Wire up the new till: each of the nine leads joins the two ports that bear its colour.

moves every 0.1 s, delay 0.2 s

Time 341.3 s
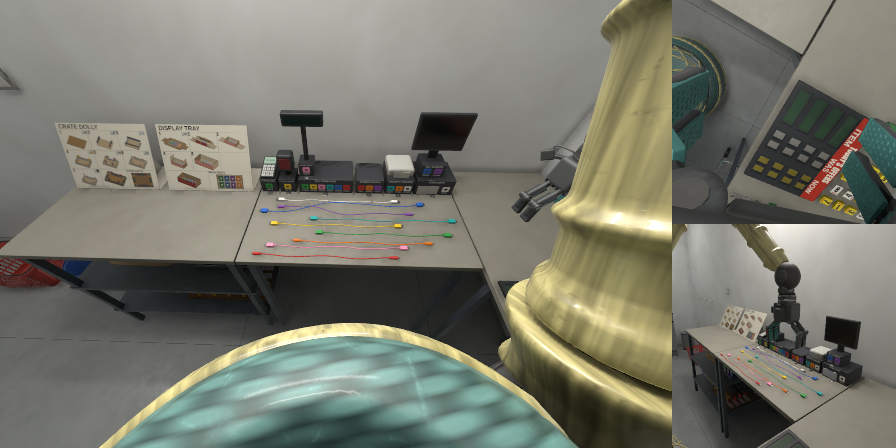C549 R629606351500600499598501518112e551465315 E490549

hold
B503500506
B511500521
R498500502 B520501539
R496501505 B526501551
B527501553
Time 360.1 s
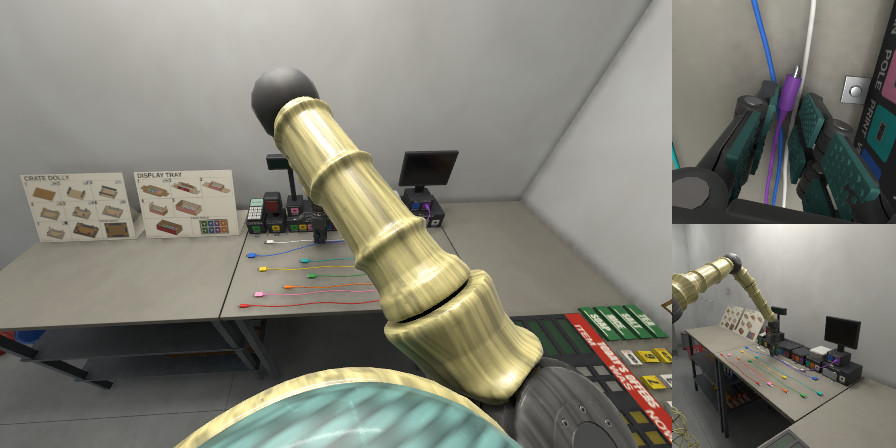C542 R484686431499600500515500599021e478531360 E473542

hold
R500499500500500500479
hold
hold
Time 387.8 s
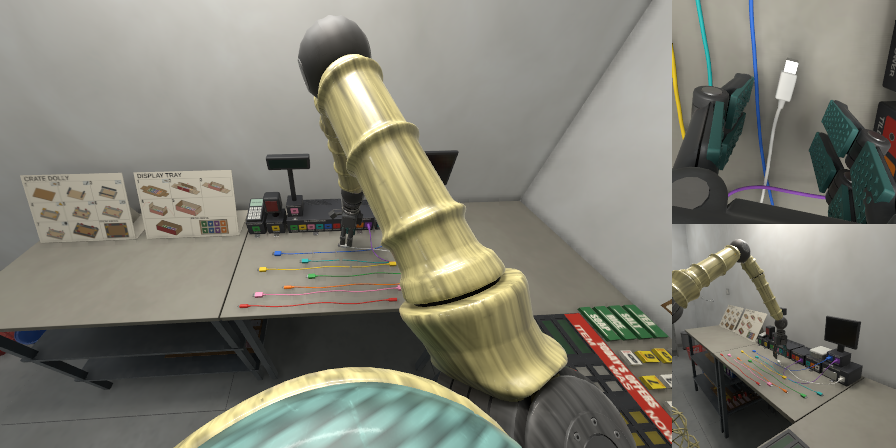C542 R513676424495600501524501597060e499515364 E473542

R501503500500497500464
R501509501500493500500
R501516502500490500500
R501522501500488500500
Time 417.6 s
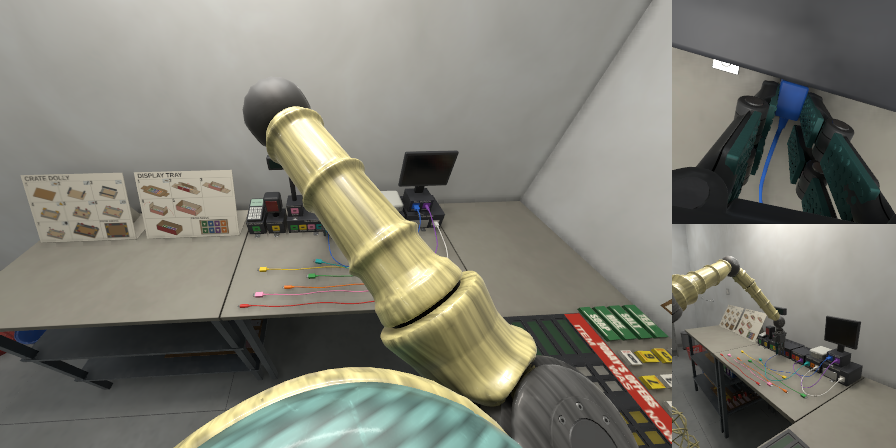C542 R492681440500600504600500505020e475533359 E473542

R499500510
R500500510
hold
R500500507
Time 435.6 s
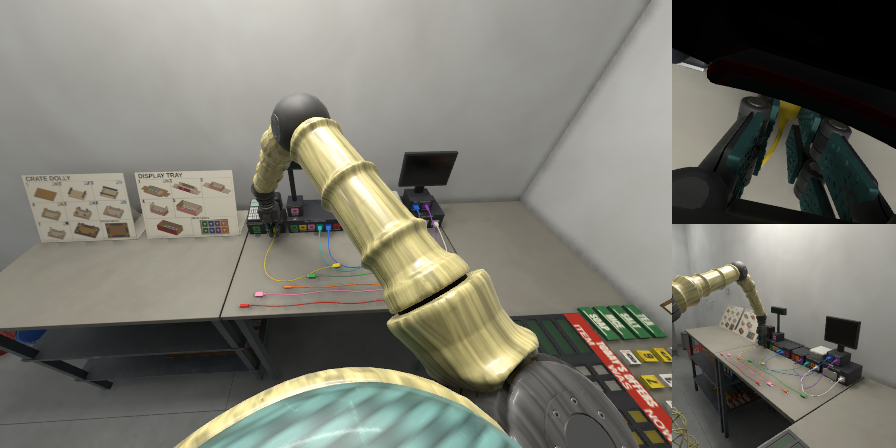C542 R431681439501600503600499505017e483541368 E473542

R500500498
R501500497
hold
hold
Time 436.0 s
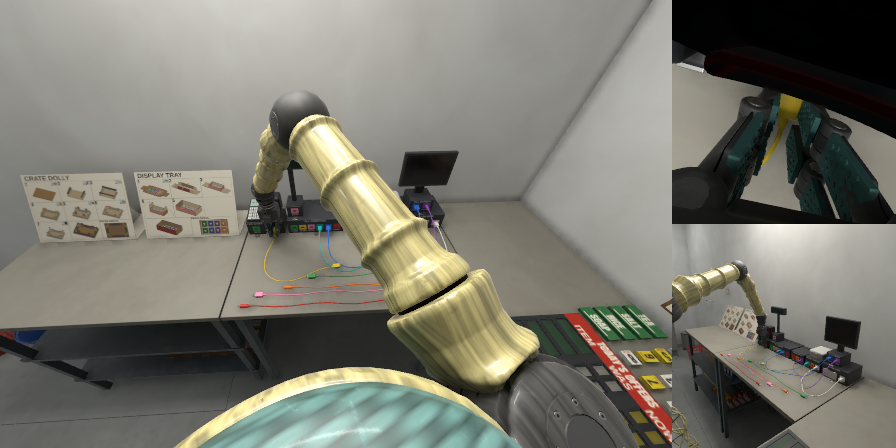C542 R431681438500600505600499505017e483539367 E473542

R501499498500500500510
hold
hold
hold
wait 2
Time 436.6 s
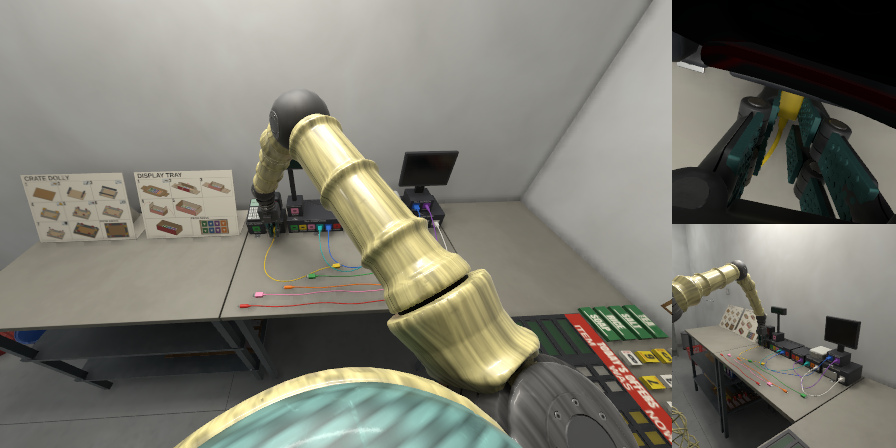C542 R431681438500600505600500505017e483539367 E473542

hold
hold
R500497496
R500490488
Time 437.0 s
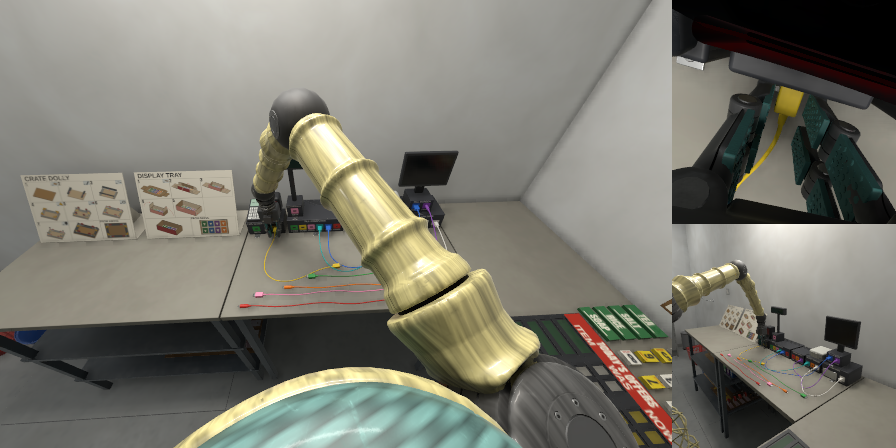C542 R431681438500600505600500505027e483539367 E473542

R500482482500501500500
R501477478500503500500
R509481479500508500505
R521491482499516500500
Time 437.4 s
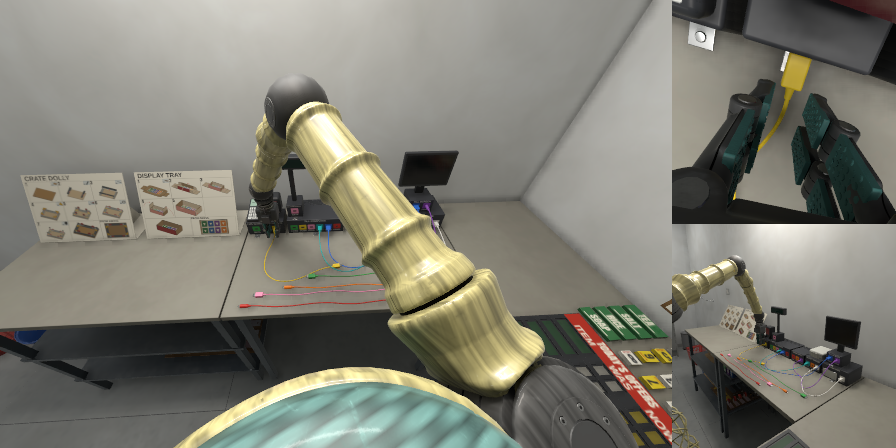C542 R432676432500600505600500504027e483533364 E473542

R531498484499523500511
R539500482499528499500
R542500479500531499506
R543500478500532500500
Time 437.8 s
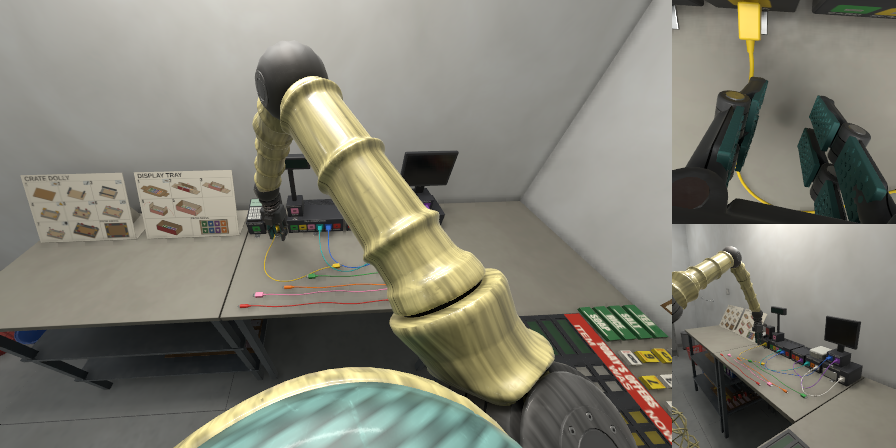C542 R442672424501600504597500477039e483522359 E473542

R543500479500532500505
R545500480499532500500
R544500480499532500506e506487494
R544500479499533499500e506488495
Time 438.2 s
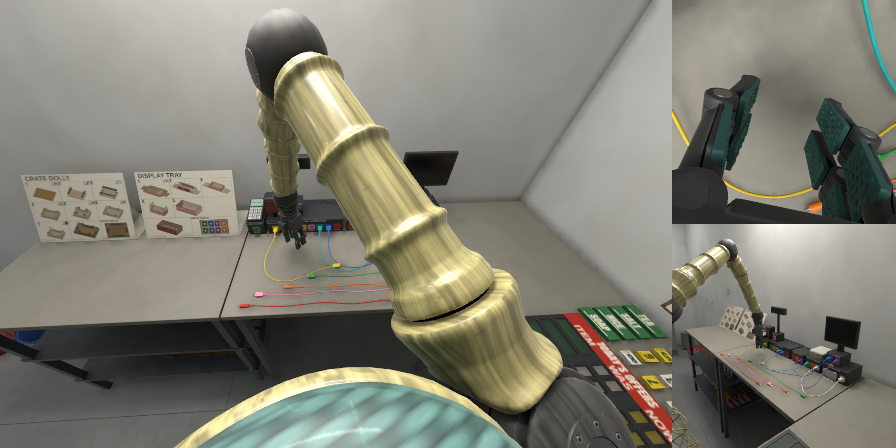C542 R464672414503600503570500429050e484512353 E473542

R543501479499532499503
R543502479500532499500
R541504480500531499500
R537507482499527500500
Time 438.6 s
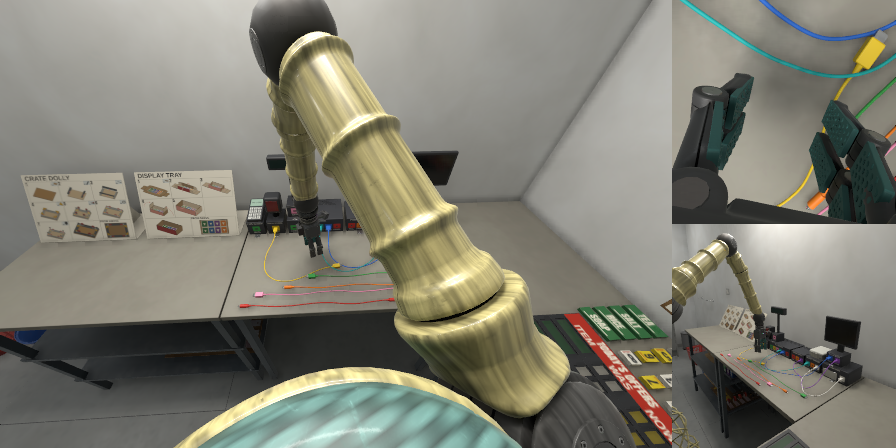C542 R481672406505600501533499406060e486508352 E473542

R529508486499522500500
R521507490500516499500
R511505494500509499500
R503502497
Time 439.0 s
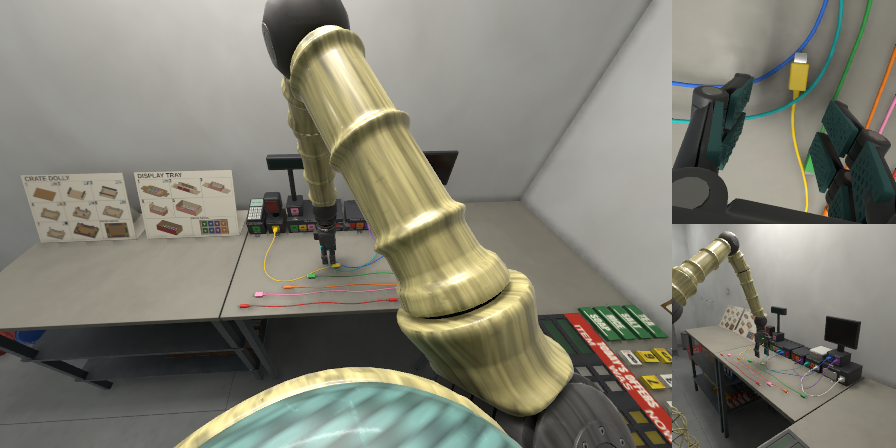C542 R496676398505600499493499400060e490506353 E473542

hold
R500500500500500500500
hold
R504500500501498499466
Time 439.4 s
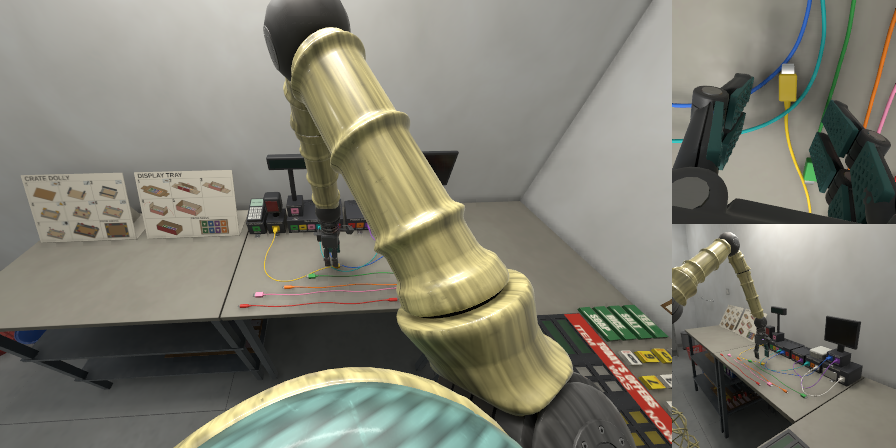C542 R497676398506600498490499401060e490507353 E473542

R512501500504494498500
R520503501506491498500
R526506501508488497500
R527511501509487496500
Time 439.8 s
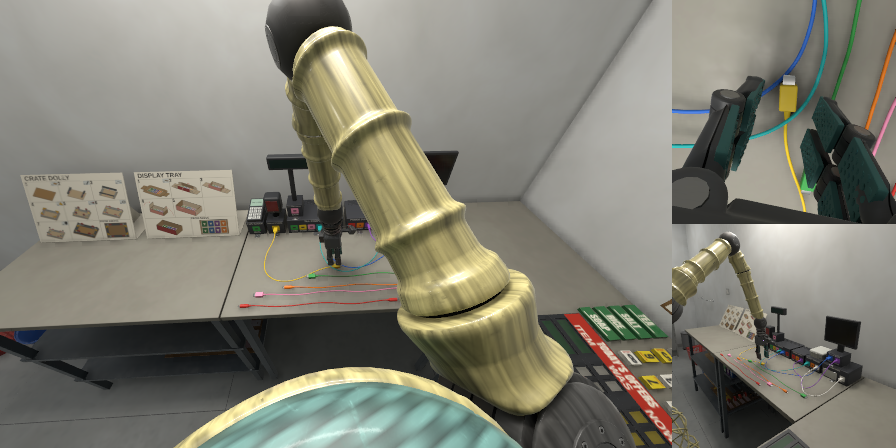C542 R503677398507600504498504400025e493506355 E473542

R523517500509487496500
R515518500506490496500
R507515500503495498500
R502510500
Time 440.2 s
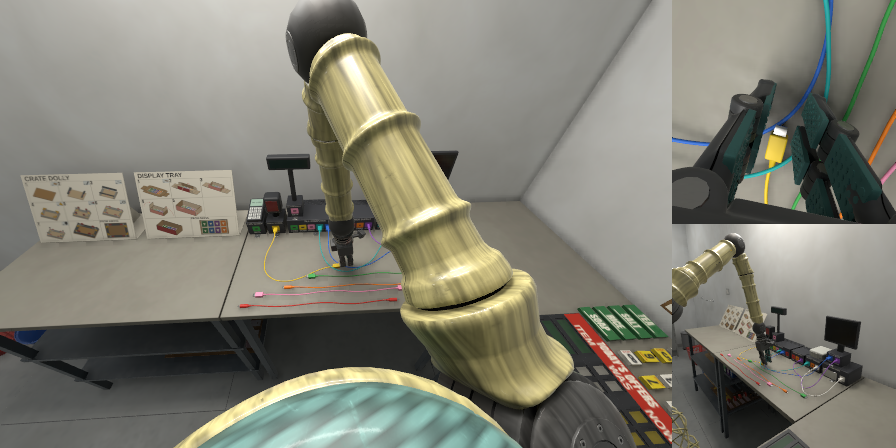C542 R512683398510598517515515402026e497508358 E473542

R500505500
R496503499
R489501497500500501500
R484500497500500503500
